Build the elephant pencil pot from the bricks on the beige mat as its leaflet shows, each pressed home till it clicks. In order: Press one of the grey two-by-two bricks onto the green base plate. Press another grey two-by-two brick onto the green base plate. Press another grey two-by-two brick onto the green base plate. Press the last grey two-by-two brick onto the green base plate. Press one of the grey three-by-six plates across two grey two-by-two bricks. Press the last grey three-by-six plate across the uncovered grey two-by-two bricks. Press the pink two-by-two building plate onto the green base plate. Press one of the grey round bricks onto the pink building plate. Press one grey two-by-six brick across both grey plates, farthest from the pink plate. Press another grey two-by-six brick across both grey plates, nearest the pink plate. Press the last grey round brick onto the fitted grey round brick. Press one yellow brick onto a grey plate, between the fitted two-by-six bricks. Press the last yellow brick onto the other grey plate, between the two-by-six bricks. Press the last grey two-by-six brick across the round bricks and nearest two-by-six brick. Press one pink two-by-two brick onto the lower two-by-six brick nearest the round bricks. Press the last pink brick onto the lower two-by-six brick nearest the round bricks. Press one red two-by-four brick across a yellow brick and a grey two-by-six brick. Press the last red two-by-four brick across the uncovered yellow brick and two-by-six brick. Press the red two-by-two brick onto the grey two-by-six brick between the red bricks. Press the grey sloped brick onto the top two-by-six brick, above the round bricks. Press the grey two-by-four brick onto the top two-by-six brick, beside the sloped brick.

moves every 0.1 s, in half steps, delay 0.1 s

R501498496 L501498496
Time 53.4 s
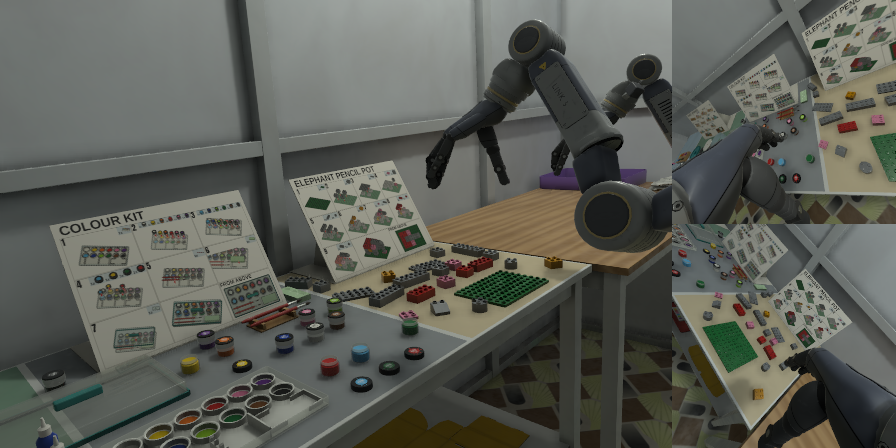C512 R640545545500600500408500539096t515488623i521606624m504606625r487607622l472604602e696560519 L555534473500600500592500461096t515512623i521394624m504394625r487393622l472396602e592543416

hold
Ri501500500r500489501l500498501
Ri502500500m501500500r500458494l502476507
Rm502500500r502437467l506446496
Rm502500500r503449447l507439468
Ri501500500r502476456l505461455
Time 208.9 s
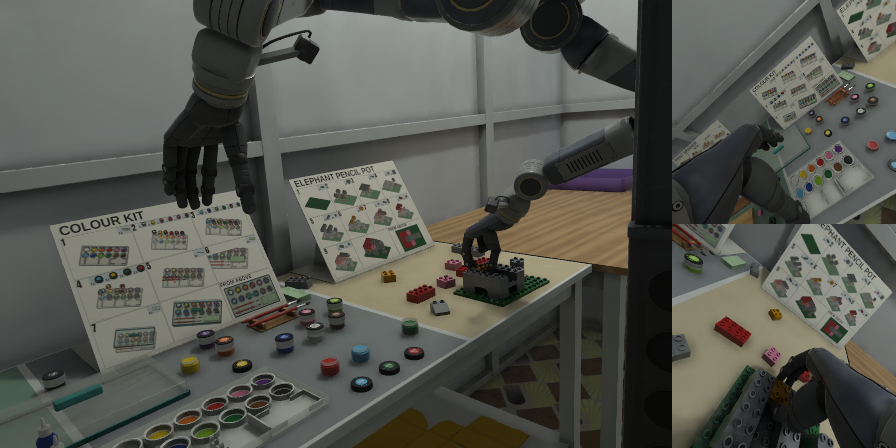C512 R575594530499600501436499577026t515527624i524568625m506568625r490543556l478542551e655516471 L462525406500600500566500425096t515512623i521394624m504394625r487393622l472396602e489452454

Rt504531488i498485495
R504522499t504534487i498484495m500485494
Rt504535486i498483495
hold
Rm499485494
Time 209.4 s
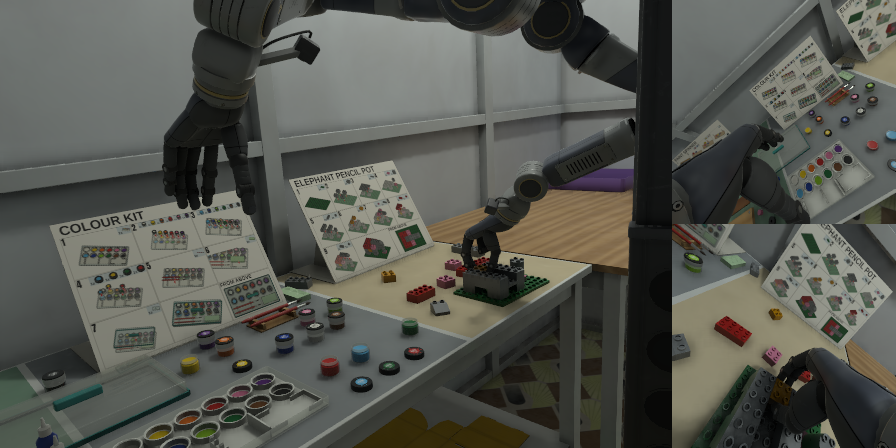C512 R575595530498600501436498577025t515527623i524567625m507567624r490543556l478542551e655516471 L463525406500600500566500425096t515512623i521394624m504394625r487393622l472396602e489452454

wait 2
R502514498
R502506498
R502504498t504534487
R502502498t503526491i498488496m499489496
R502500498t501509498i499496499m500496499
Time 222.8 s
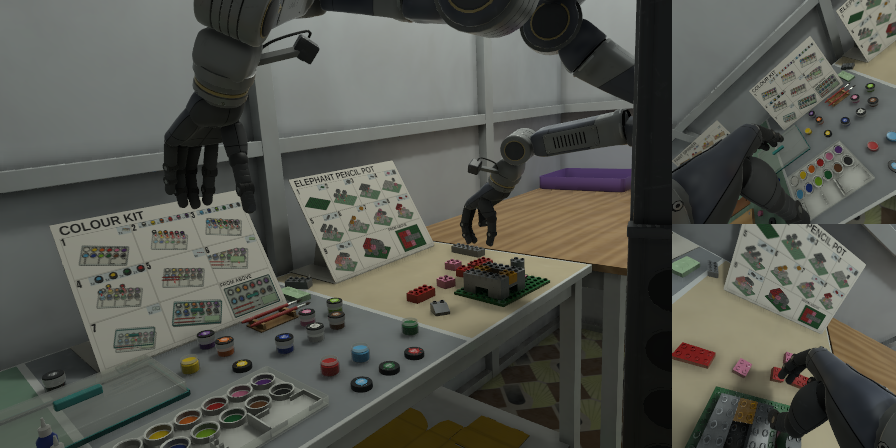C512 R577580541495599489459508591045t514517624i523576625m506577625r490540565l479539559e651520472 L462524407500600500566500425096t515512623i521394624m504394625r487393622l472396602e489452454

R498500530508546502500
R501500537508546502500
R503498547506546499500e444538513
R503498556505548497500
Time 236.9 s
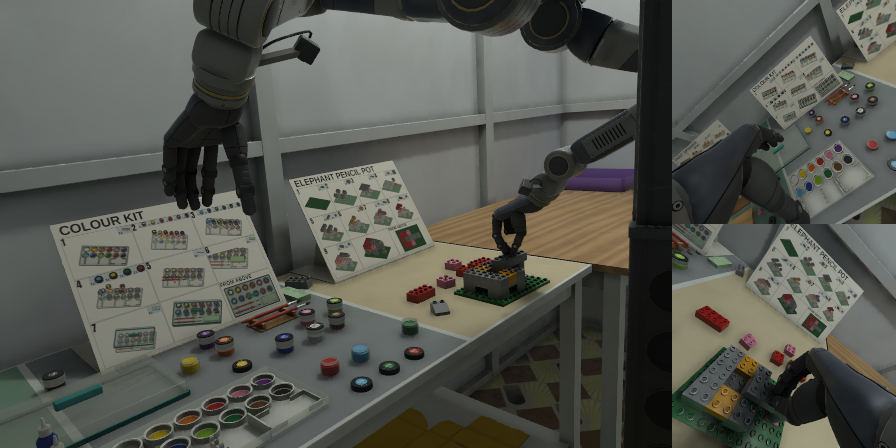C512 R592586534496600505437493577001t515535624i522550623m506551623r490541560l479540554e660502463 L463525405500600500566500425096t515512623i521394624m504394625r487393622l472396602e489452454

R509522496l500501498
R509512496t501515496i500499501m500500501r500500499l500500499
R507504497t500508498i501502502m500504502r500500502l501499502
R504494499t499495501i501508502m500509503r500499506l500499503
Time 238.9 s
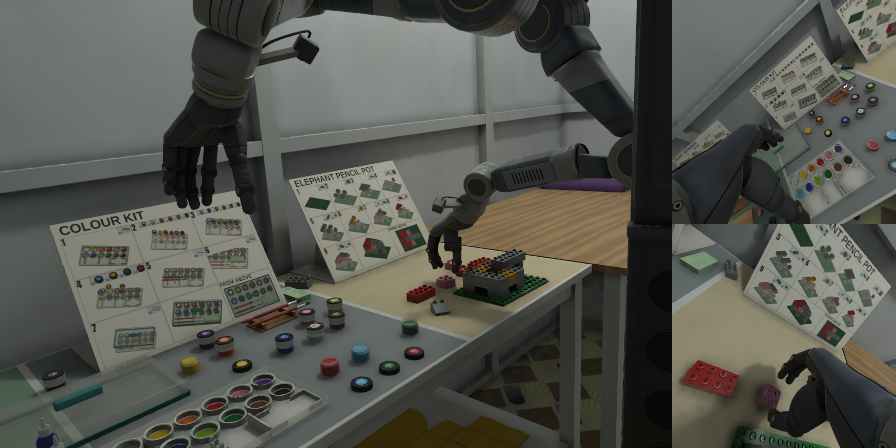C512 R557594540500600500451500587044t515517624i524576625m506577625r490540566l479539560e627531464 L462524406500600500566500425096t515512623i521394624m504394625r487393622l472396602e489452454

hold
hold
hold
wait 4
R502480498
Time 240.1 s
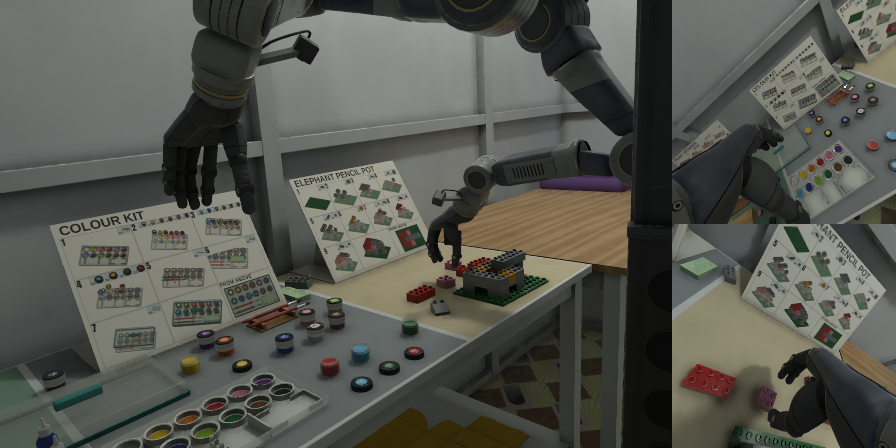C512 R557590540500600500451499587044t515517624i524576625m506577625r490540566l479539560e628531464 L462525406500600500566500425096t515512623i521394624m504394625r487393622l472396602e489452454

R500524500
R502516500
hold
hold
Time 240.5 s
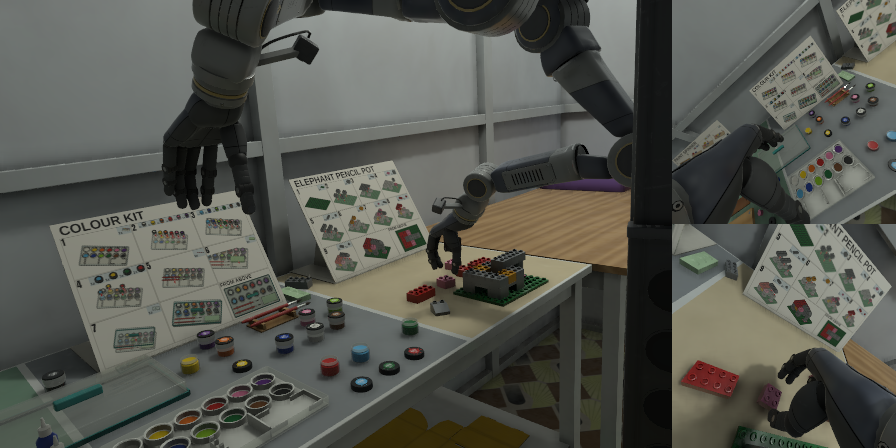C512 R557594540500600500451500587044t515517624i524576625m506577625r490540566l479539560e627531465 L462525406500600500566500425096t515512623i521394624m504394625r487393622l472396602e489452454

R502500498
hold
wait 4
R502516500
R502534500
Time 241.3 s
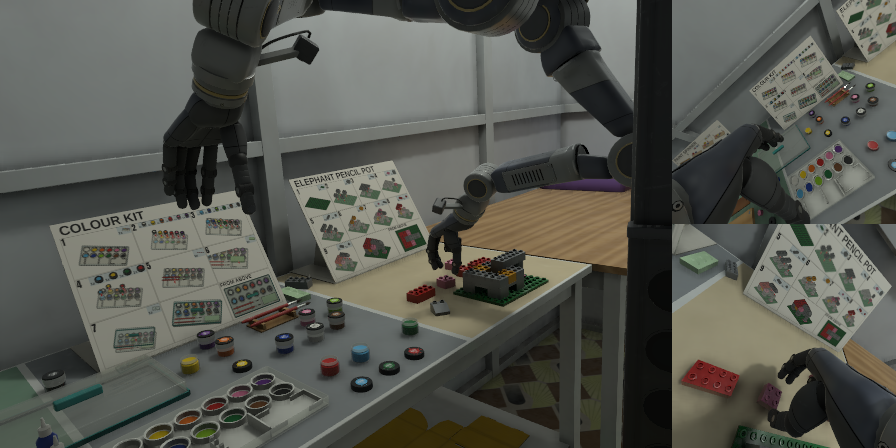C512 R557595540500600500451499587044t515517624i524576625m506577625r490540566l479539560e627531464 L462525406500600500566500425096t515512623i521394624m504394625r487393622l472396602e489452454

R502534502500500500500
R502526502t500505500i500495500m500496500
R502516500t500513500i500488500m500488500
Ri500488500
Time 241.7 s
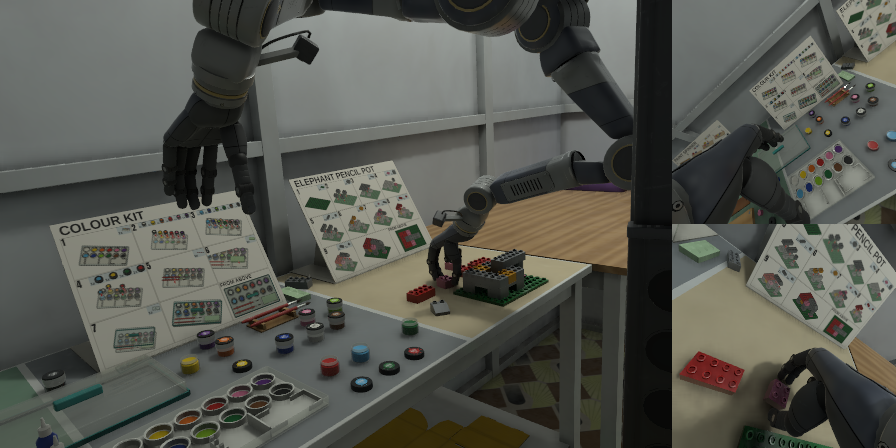C512 R557602540500600500451500587039t515520624i524574626m506575625r490540566l479539560e626532465 L462525406500600500566500425096t515512623i521394624m504394625r487393622l472396602e489452454

Rt500504499i500498499m500498499
Rt502515495i499494497m500495497r500500498l500501498
Rt503529490i498488496m500489495r500500497l500500497
Rt504534486i498483495m499485494
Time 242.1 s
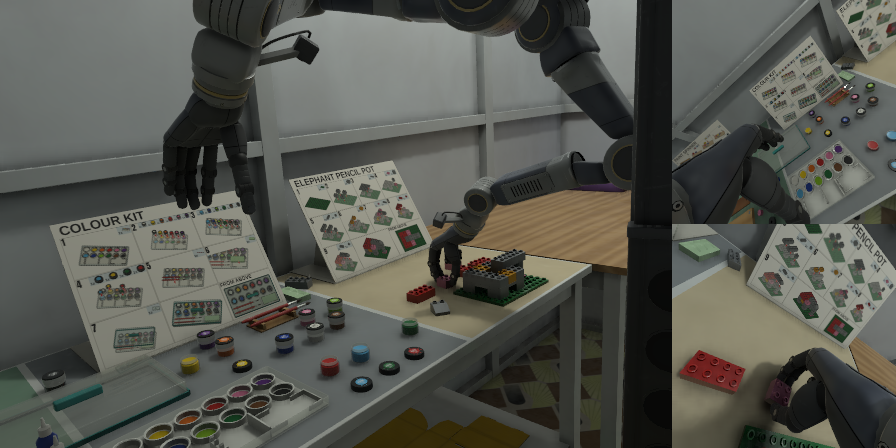C512 R557602540500600500451500587027t515527624i524568625m506569624r490540565l479539559e626532465 L462525406500600500566500425096t515512623i521394624m504394625r487393622l472396602e489452454

Ri498482495m499484494r500500497l501500497
R502498500t504534486i497480494m499482493r500500497
R502490500l501501498
R502480500r500500497l500500498
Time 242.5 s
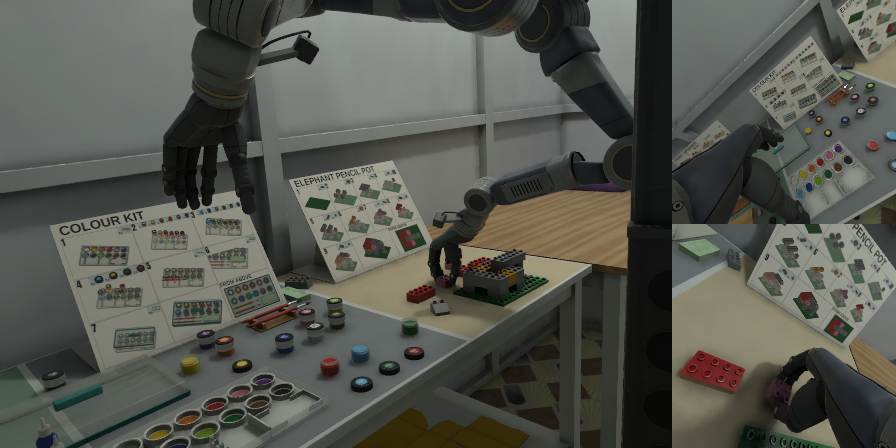C512 R557601540500600500451500587025t515528624i523568625m506568624r491540561l479539555e626532465 L462525406500600500566500425096t515512623i521394624m504394625r487393622l472396602e489452454

R502466498t504533486i498482494m500484494l500500498
R504454499500498500500t503531488m500486495r499500497l500500498
R509438498500484500500t503529489i499483495l500501498
R517432497498468500500i499484495r500501498
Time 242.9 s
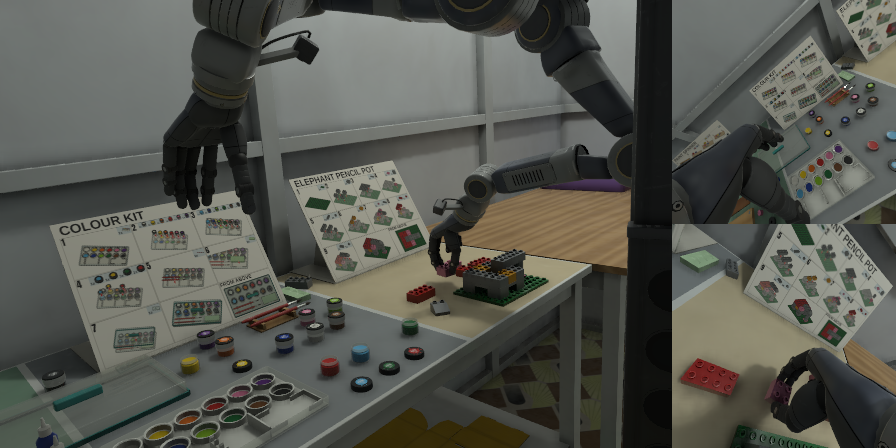C512 R557593540500600500449500586026t515528624i523568625m506568625r490540559l479539553e627531465 L462525406500600500566500425096t515512623i521394624m504394625r487393622l472396602e489452454

R524450495498456500500t503528490m500487495l500501499
R526472495500448500500t502527490i498485495r500501499l500501499
R527486495500446500500t502526491i498485496r499501499
R525492497500446500500
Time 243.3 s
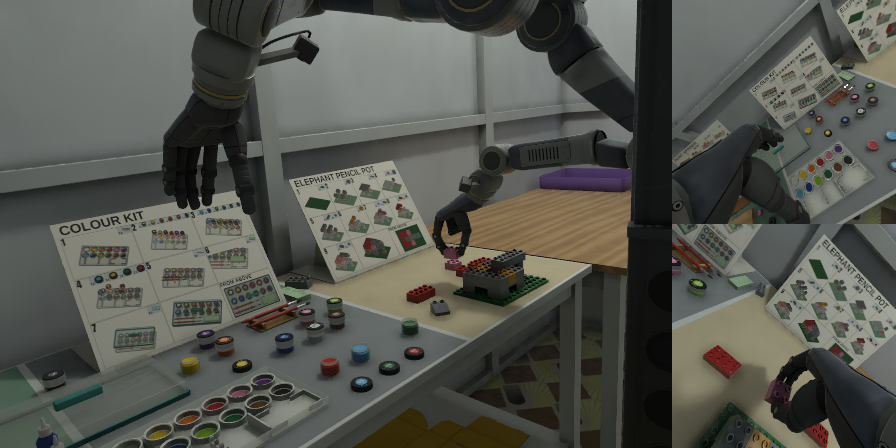C512 R562584539500600500423500563026t515527624i524568625m507568625r490541557l478541551e637529469 L462525406500600500566500425096t515512623i521394624m504394625r487393622l472396602e489452454

R525494497500446500500
R526494495500446500500t503526491i498486496m499488496r500502499l500501500
R526494495500446502500
R526494495500448502500t503525491i498487496
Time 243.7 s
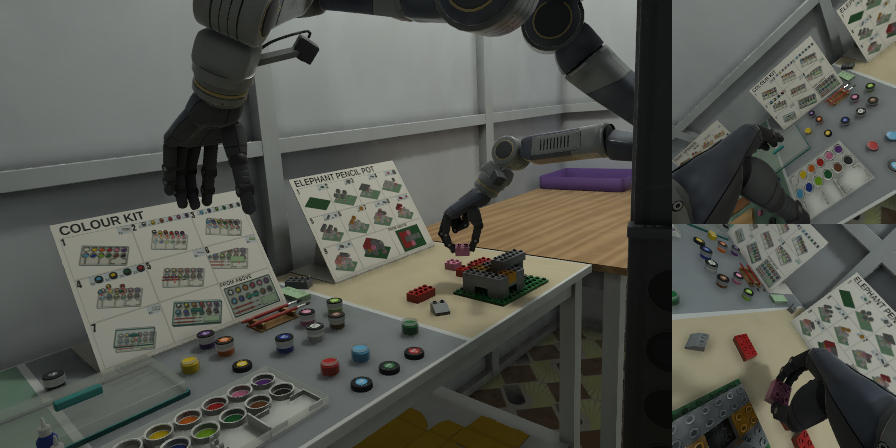C512 R567582538501600500404501527026t514527624i524568625m507568625r490542556l478542551e647526479 L462525406500600500566500425096t515512623i521394624m504394625r487393622l472396602e489452454

R526494495500448500500
R526494493500446500500
R526492495500446500500t503526491i498486496
R526494495500446500500
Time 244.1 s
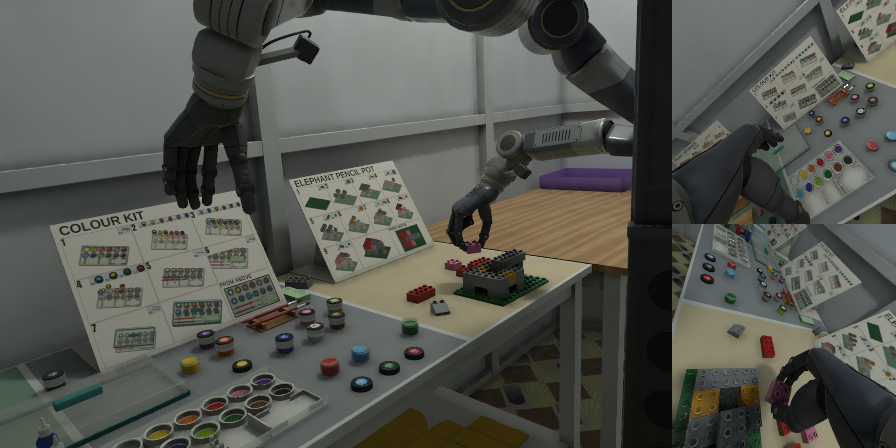C512 R572581537500600500401500487026t515527624i524568625m506568625r490543556l478542551e652525489 L462525406500600500566500425096t515512623i521394624m504394625r487393622l472396602e489452454

R526496495500446500500
R528498493500448500500
R526504495500452500500
R522512494498458500500
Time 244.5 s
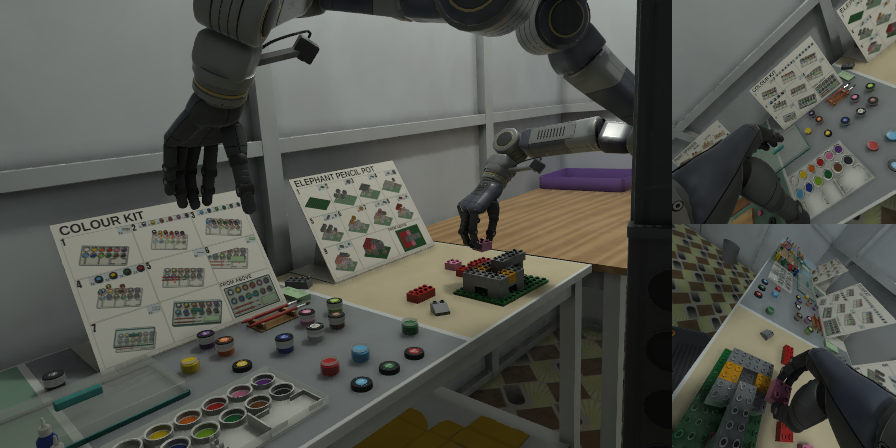C512 R579581536499600500416500445026t515527624i523568625m506568625r490543556l478542551e654524502 L462525406500600500566500425096t515512623i521394624m504394625r487393622l472396602e489452454

R515528495500472498500
R507536497500488498500
R502526498
hold
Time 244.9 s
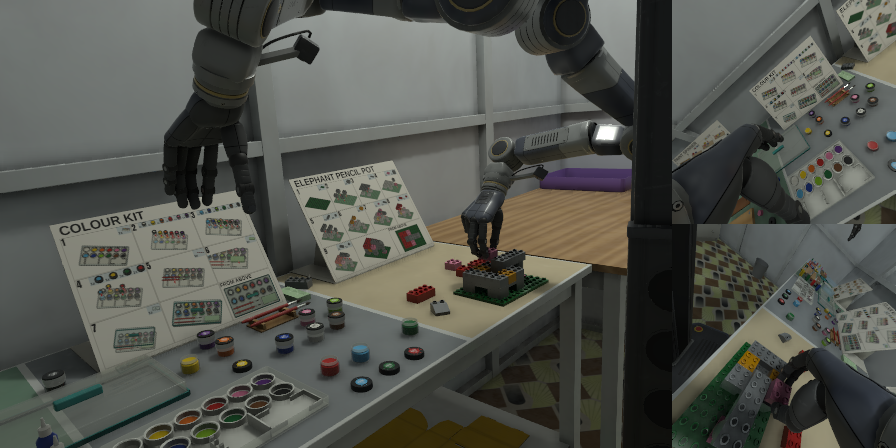C512 R580586536501600500424500435026t515527624i523568625m506568625r490543556l478542551e653524505 L462524406500600500566500425096t515512623i521394624m504394625r487393622l472396602e489452454

hold
hold
hold
hold
R500498498
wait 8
R502502498500502502500
R503506496500504502500
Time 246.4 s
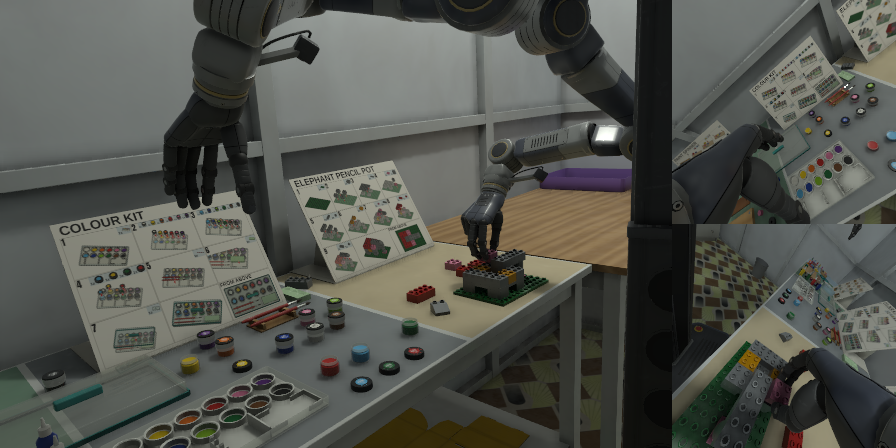C512 R580587536501600500424500435026t515527624i523568625m506568625r490543556l478542551e653524505 L462525406500600500566500425096t515512623i521394624m504394625r487393622l472396602e489452454

R503506496500504502500
R503504496
R502504498
R502506498
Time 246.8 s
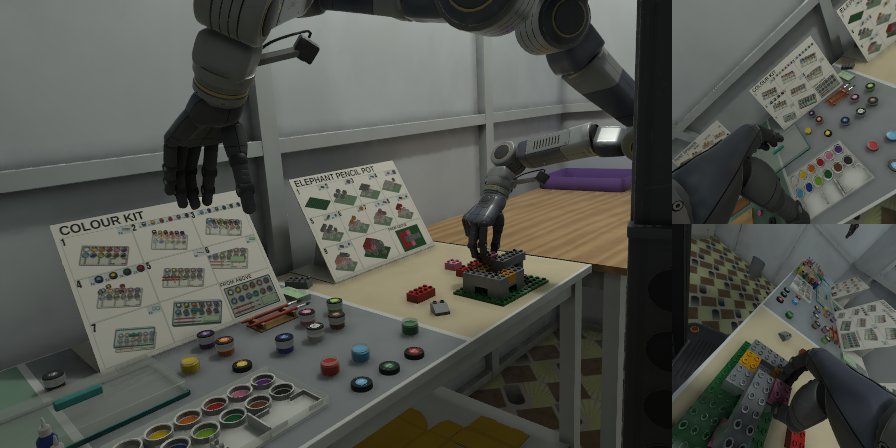C512 R581588535499600500423499437026t515527624i523568625m506568625r490543556l478542551e653524504 L462524406500600500566500425096t515512623i521394624m504394625r487393622l472396602e489452454

R500512498
R500518498
R502520498
R502520500t504528491i499486496
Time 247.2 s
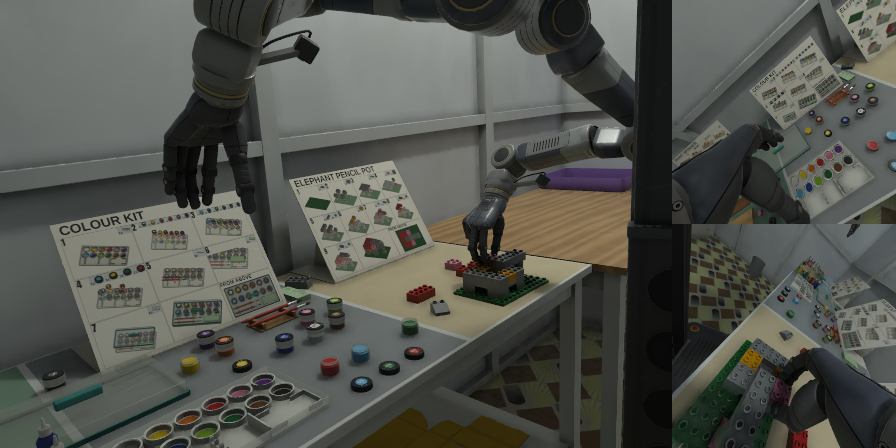C512 R580590535499600500423499437026t514527624i523567625m506568625r490543556l478542551e653525504 L463524406500600500566500425096t515512623i521394624m504394625r487393622l472396602e489452454

R502522500t504529489m499488495
Rt504530489i498486496m499487495
Ri498486496
Rt504534487i498484495m500486495
Rt505536486
Rt505536485m500486494
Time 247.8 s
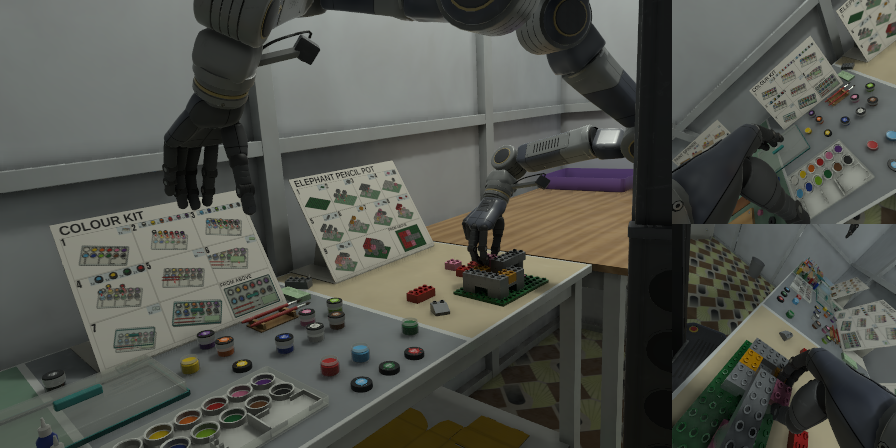C512 R580590535498600499423498437025t515526624i523566625m506567624r490543556l478542551e652525504 L463525406500600500566500425096t515512623i521394624m504394625r487393622l472396602e489452454

R504520501
R504514501t504535486
R504506501
R504502501
R502500498t503525492i498488497m499489497
R502500498t501509498i499496499m500496499
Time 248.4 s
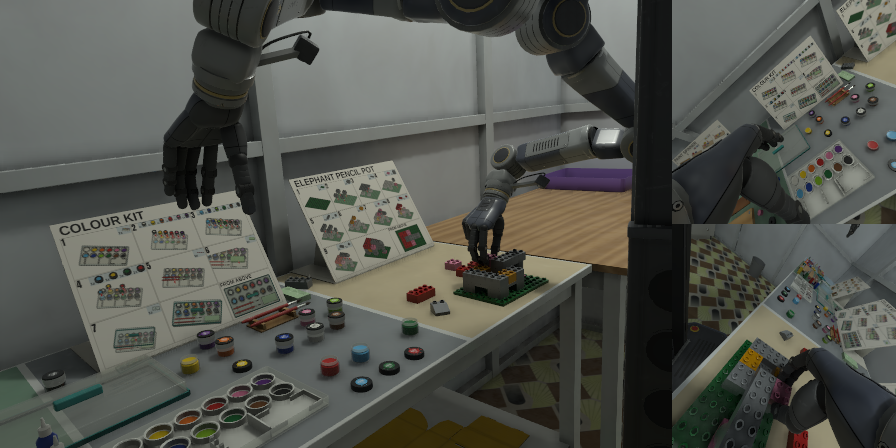C512 R580590535499600499423499437025t515527624i524567625m507567624r490543556l478542551e653525504 L462525406500600500566500425096t515512623i521394624m504394625r487393622l472396602e489452454

Rt500499500i500501500m500501500
Rt500498500i500502500m500502500
Rt500497500i500503500m500503500
Rt500496500i500504500m500503500
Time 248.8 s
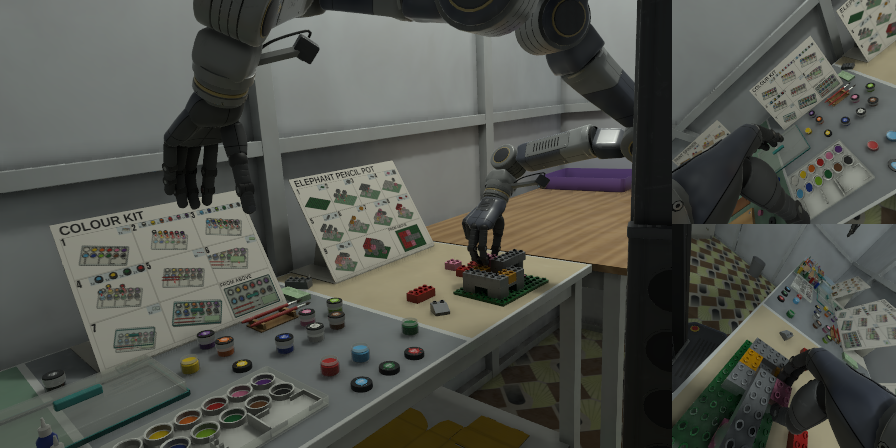C512 R580590535499600500423499437030t514524624i523569625m506570625r490543556l478542551e653525503 L462524406500600500566500425096t515512623i521394624m504394625r487393622l472396602e489452454

Rt500495500i500506500m500505500r500498504l501498503
Ri500506500m500502500r500499504l500499503
R502496500t501496500i500508500m500503500r500498507l501498505
R498478508i501507500m500502500l500499503
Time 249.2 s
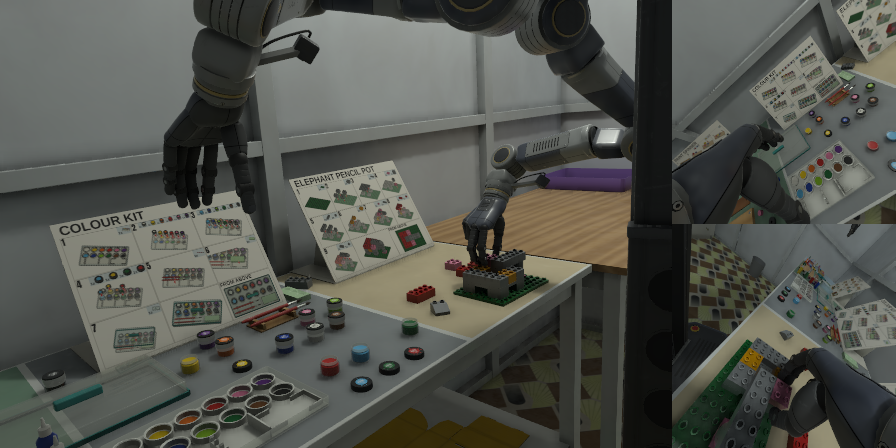C512 R581590535499600499423499437040t514519624i523575625m506574625r490542559l478541554e653525503 L462524406500600500566500425096t515512623i521394624m504394625r487393622l472396602e489452454

R494462519500498500500i500501500r500500503
R485468546i500498500r500500502l500500502
R477486573500496500500i500497500r500500502
R473498584500494500500
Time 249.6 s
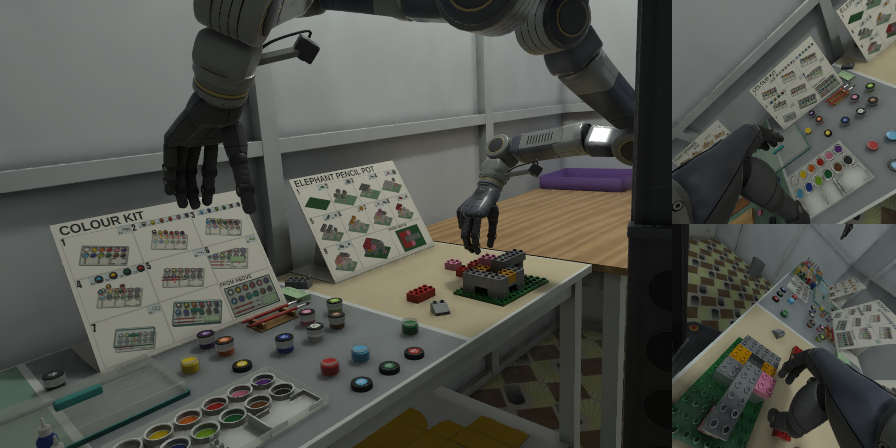C512 R578584543499600499423499436044t515517624i524578625m506576625r490541564l478540557e651526508 L463524406500600500566500425096t515512623i521394624m504394625r487393622l472396602e489452454

R470504588r500500502l500500502
R470510588502496498500
R471514582
R475524571502496500500l501499501
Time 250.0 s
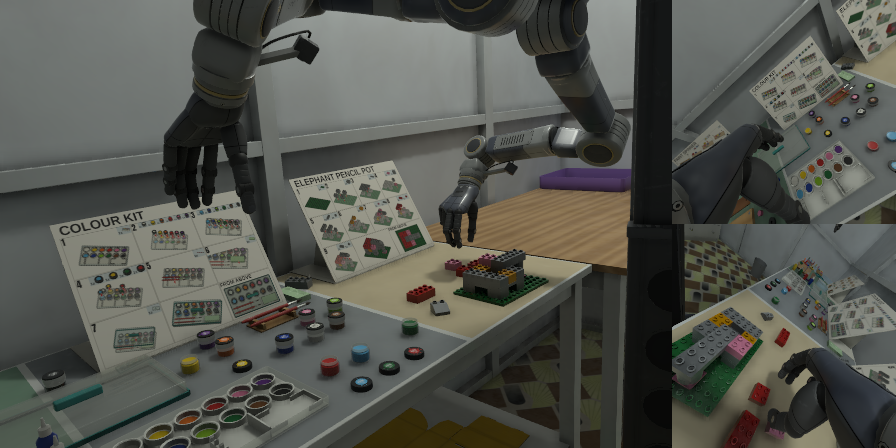C512 R571585562500600499426499433044t515517624i524577625m506576625r490541566l478540559e642527527 L462524406500600500566500425096t515512623i521394624m504394625r487393622l472396602e489452454

R483534556
R492538531504498501500
R498536508
R502520498
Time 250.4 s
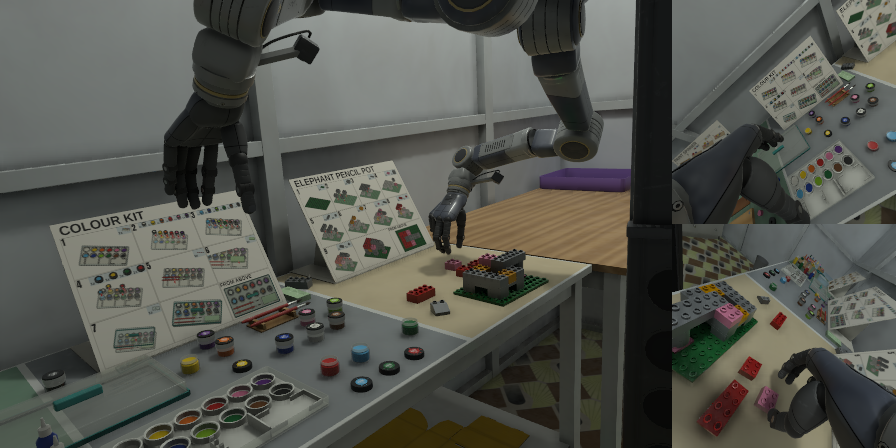C512 R568593572500600500427500431044t515517624i524577625m506576625r490541566l479539560e634525538 L462524406500600500566500425096t515512623i521394624m504394625r487393622l472396602e489452454

hold
R502500498
hold
R500502498
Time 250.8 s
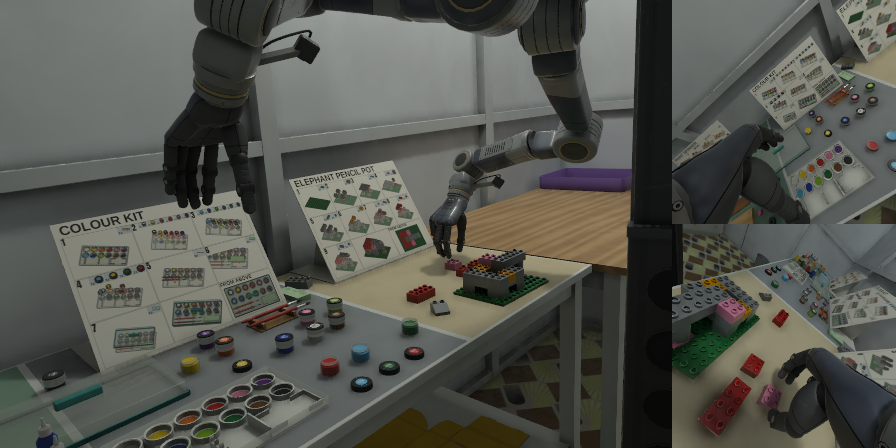C512 R568594572500600500427500432044t515517624i524577625m506576625r490541566l479539560e633525538 L463524406500600500566500425096t515512623i521394624m504394625r487393622l472396602e489452453

R500516498
R502530498
R502532498
R502526498
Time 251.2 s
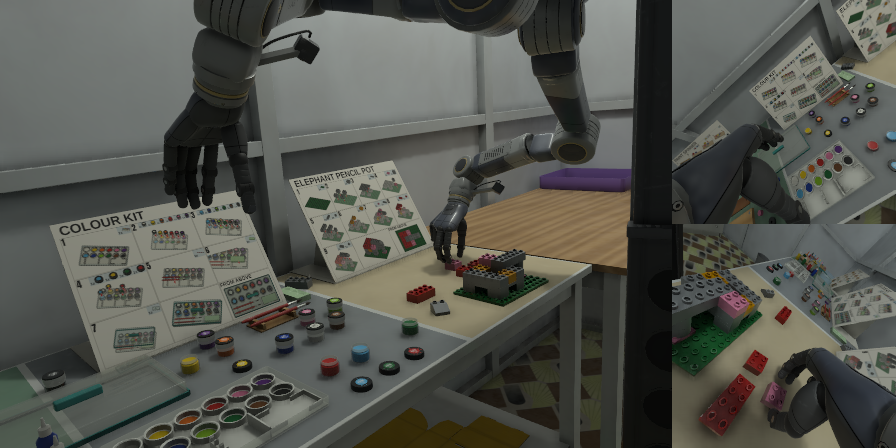C512 R568599572500600500427500431044t515517624i524577625m506576625r490541566l479539560e632526538 L462524406500600500566500425096t515512623i521394624m504394625r487393622l472396602e489452454

R500516498
hold
hold
Rt500504500i500496500m500497500
Rt500511500i500489500m500489500
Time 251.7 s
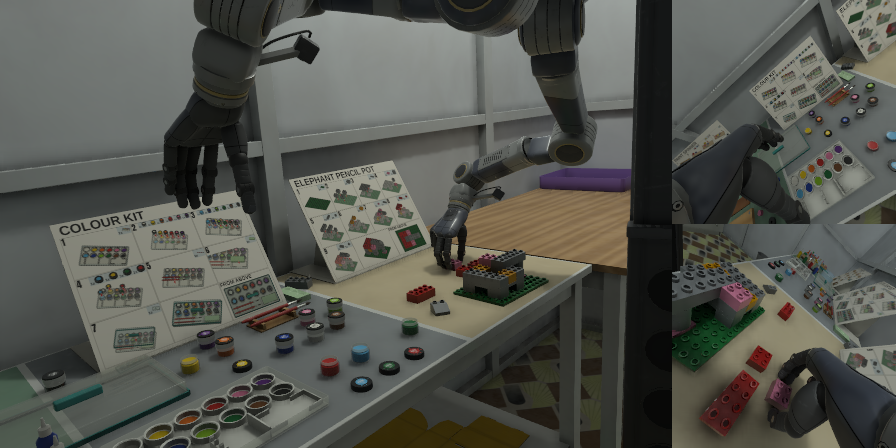C512 R568602572500600500427500432044t515517624i524577625m506576625r490541566l479539560e631526538 L462524406500600500566500425096t515512623i521394624m504394625r487393622l472396602e489452454

Rt500511500i500489500
Rt500504500i500496500m500497500
Rt500509498i499498499m500498499r500500499l500501499
Rt502523493i498491497m499491496r500500497l500500497
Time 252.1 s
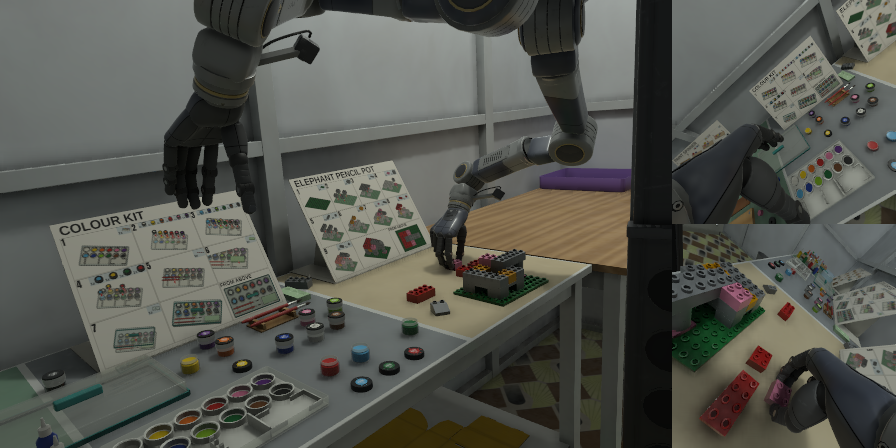C512 R568602572500600500427500432029t515524625i524568625m506568625r490541566l479539560e631526538 L463524406500600500566500425096t515512623i521394624m504394625r487393622l472396602e489452454

Rt504535486i498484495m499484493l501500497
Ri498483495r500500497l501500497
R502496498t504533486i498481494m499482493r500500497l501501497
R500490498i498480494r500500497
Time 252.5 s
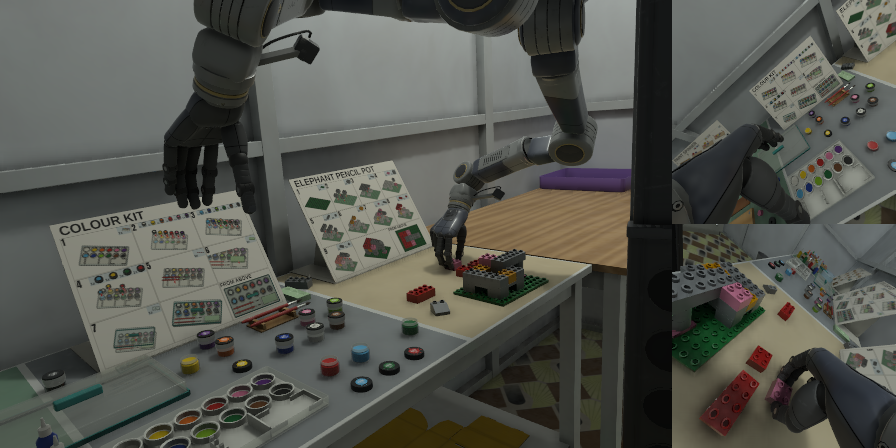C512 R568602572500600500427500432026t515528623i523569625m506568625r490540563l479539557e631526538 L463524406500600500566500425096t515512623i521394624m504394625r487393622l472396602e489452454

R500480498r500500497l500500498
R502466498t503533486i498481494r500500497l500500498
R503450496t503532487i498482494m500483493l500500498
R504426491t503530488i498483495m500484494r500501497l500501498
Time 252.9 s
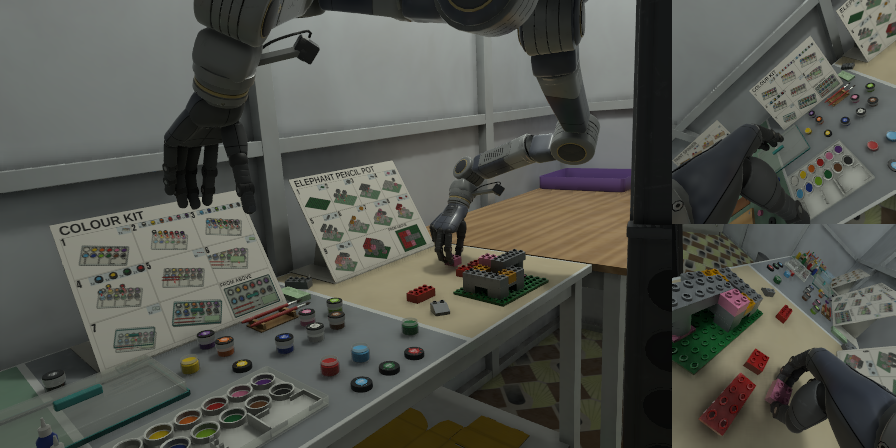C512 R568598573500600500427500431025t515528624i524568625m505568625r490540560l479540554e632526538 L462524406500600500566500425096t515512623i521394624m504394625r487393622l472396602e489452454

R510410480t503529489i498484495m500485494
R524420454498502500500t502528489l500501499
R535442428t502527490i498485496m500486495r499501499l500501499
R543468411
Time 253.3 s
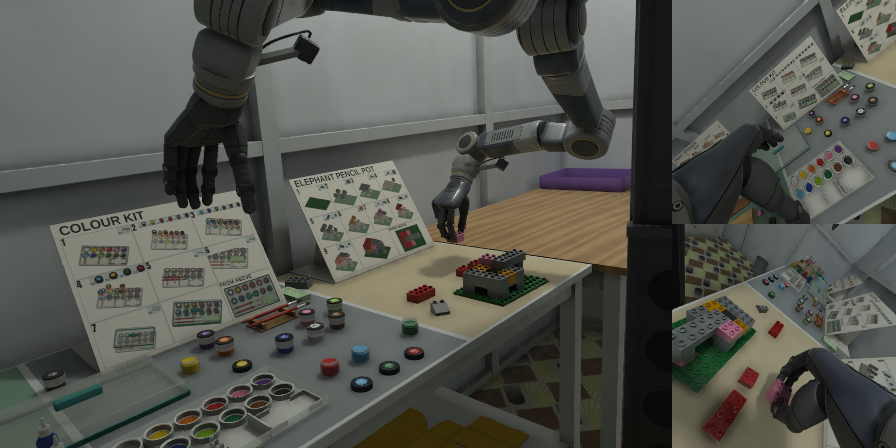C512 R571581568500600500427500432026t515527624i523568625m506568625r490541557l479541552e640524534 L462524406500600500566500425096t515512623i521394624m504394625r487393622l472396602e489452454

R546488403500502500500t502526491r500501499
R547496401r500501499
R545500401498502500500t502525491i499486496e542490402
R547502401498502500500e545474407
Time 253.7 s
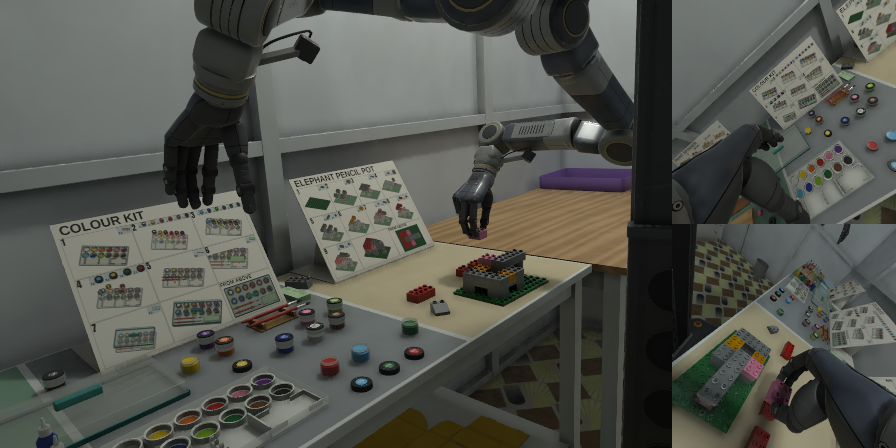C512 R581577545500600501426500433026t515527624i523568625m507568625r490542556l478541551e652525508 L463524406500600500566500425096t515512623i521394624m504394625r487393622l472396602e489452454

R546508405498502500500
R542520415
R535534428
R521542457
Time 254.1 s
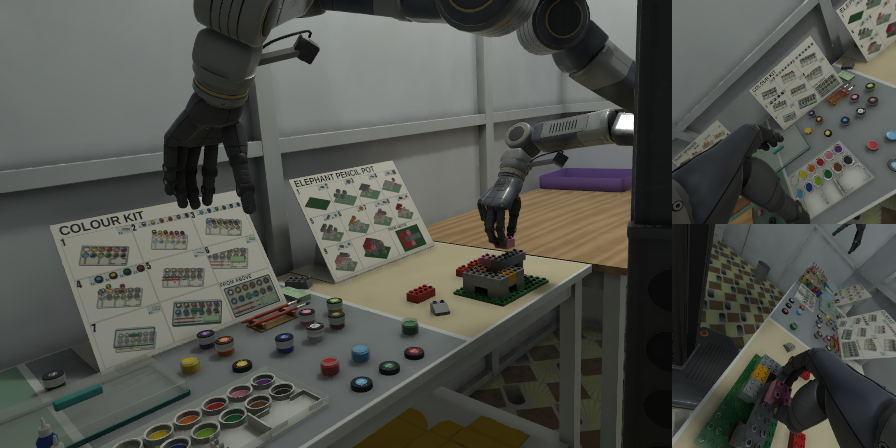C512 R590580526500600501425500434026t515527624i524568625m507568625r490543556l478541551e660517490 L463524406500600500566500425096t515512623i521394624m504394625r487393622l472396602e489452454

R507542485
R502528498
hold
hold
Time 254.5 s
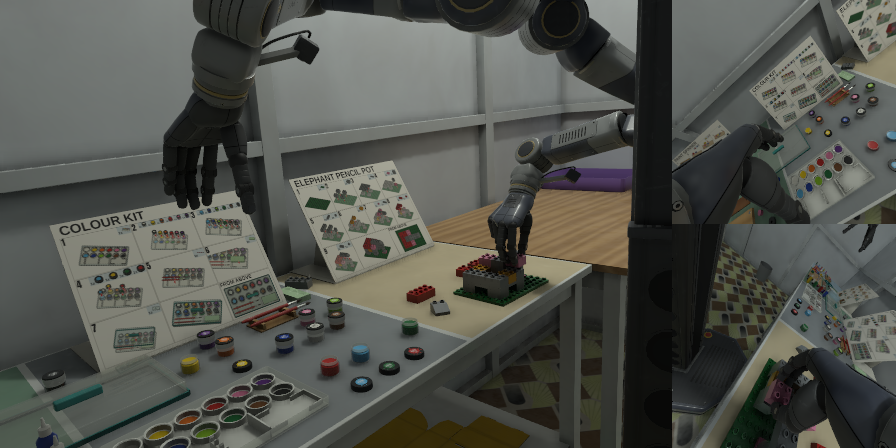C512 R592587522500600500425500434026t515527624i524568625m507568625r490543556l478541551e659518489 L462525406500600500566500425096t515512623i521394624m504394625r487393622l472396602e489452454

hold
hold
hold
hold
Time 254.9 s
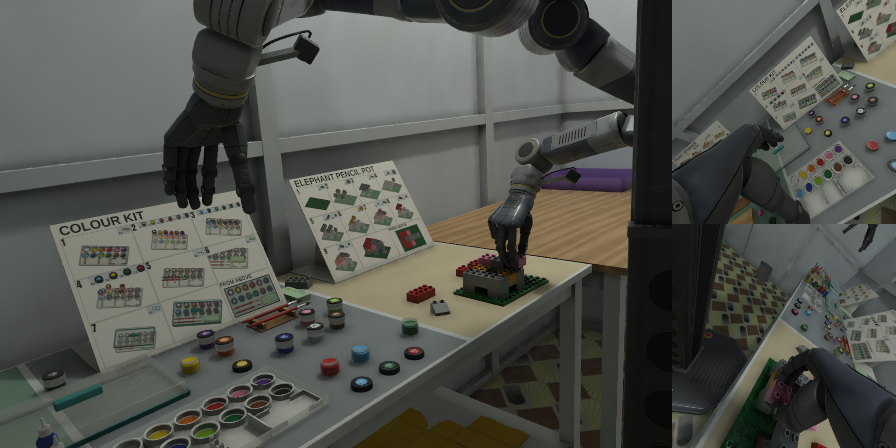C512 R592587522500600500425500434026t515527624i524568625m507568625r490543556l478541551e659517489 L463525406500600500566500425096t515512623i521394624m504394625r487393622l472396602e489452454

hold
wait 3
R498500502500502500500
R493502503
R495504503
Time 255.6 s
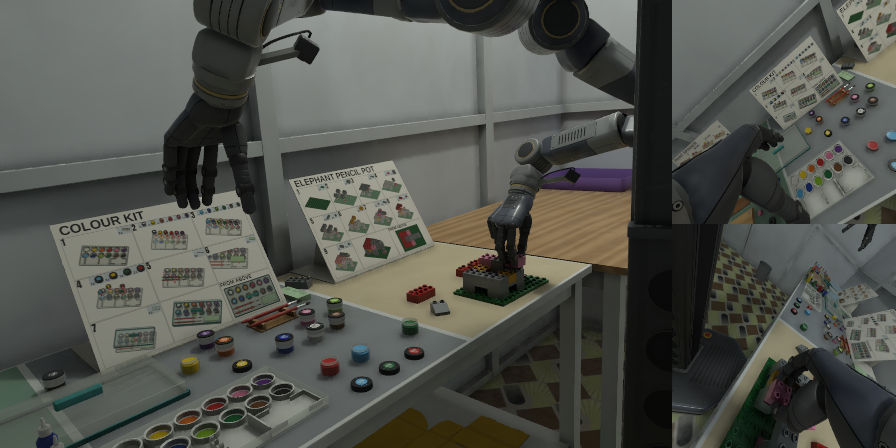C512 R591587523500600500424500435026t515527624i524568625m507568625r490543556l478541551e659518489 L462524406500600500566500425096t515512623i521394624m504394625r487393622l472396602e489452454

R500504502
R502504500
R502504498
R500504498t503525491
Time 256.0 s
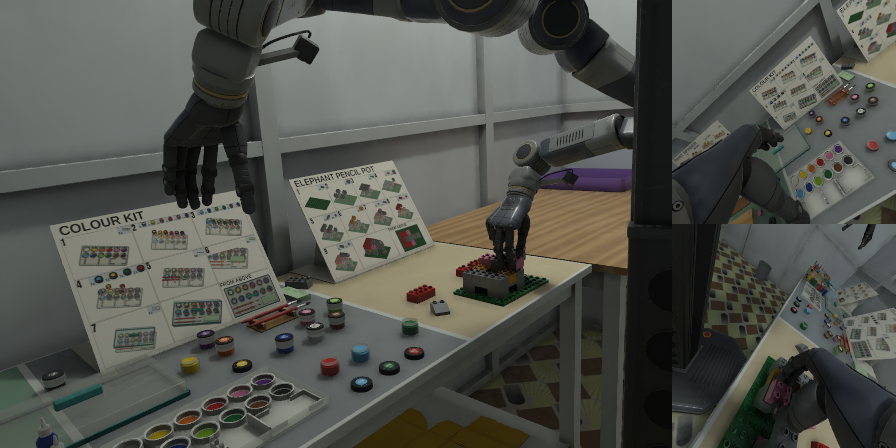C512 R591588523500600500424500435026t515527624i524568625m507568625r490543556l478541551e658519489 L462525406500600500566500425096t515512623i521394624m504394625r487393622l472396602e489452454

R500506498
R502512498
R502518498
R502522498t504529490i498486496m499486494
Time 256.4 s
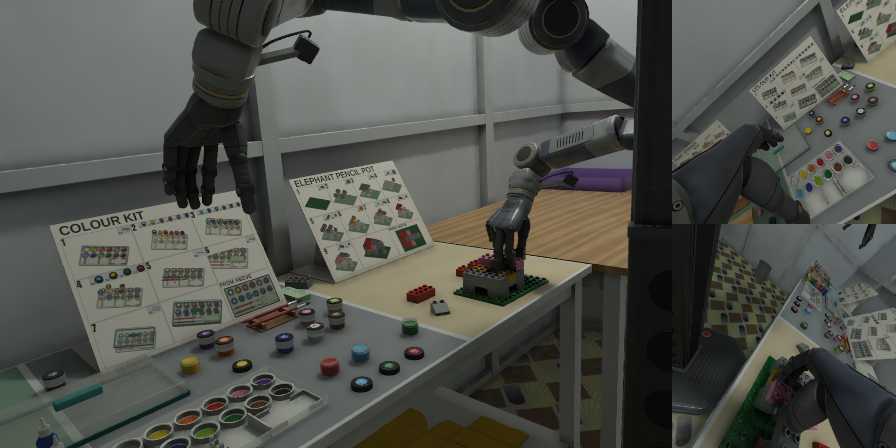C512 R591589523500600500424500435026t515527624i524567625m507567625r490543556l478541551e658519489 L462524406500600500566500425096t515512623i521394624m504394625r487393622l472396602e489452454

R502522500t504530489i498486496
R502522500500500500500t504534487i498485495m499486494
Rt504535486i497484495m499485494
Rt504536485
hold
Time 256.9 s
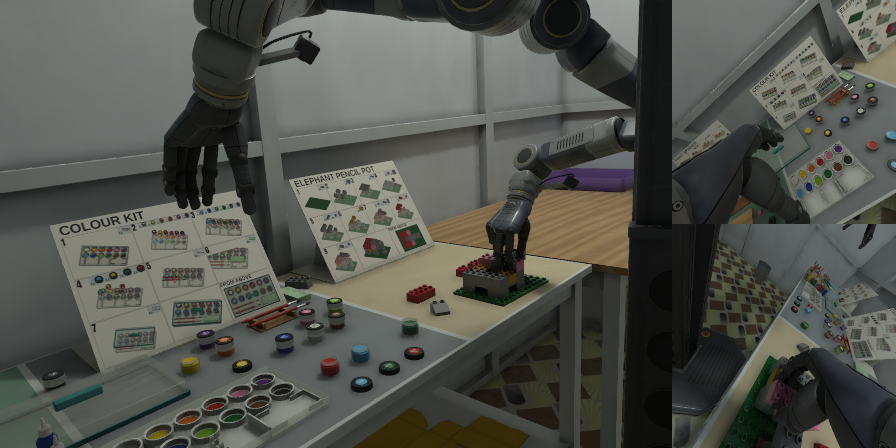C512 R591590523499600500424499435025t514526624i523566624m506566623r490543556l478541551e658519489 L463525406500600500566500425096t515512623i521394624m504394625r487393622l472396602e489452454

hold
R504512503
R504506503
R502502500
R502500500t503527491i499488497m499488496
Rt501510498i500496499m500496499
